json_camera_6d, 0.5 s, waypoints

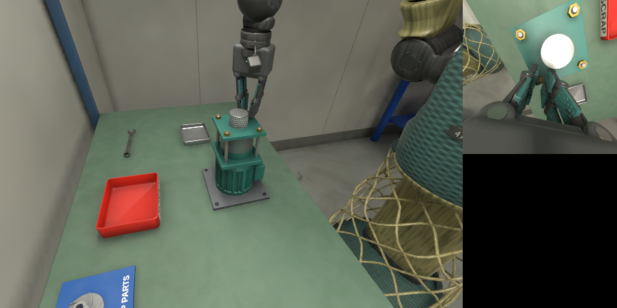R 43 -116 561, -5 79 61, -93 -25 26, 16. Camera 1234, 5 -79 -61
{"arm": {"position": [0.043, -0.116, 0.561], "rotation": [-0.358, 0.560, -0.747, -0.933, -0.254, 0.256], "gripper": 0.016}}

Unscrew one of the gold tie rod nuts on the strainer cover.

{"arm": {"position": [0.044, -0.117, 0.561], "rotation": [-0.352, 0.561, -0.749, -0.935, -0.248, 0.253], "gripper": 0.000}}
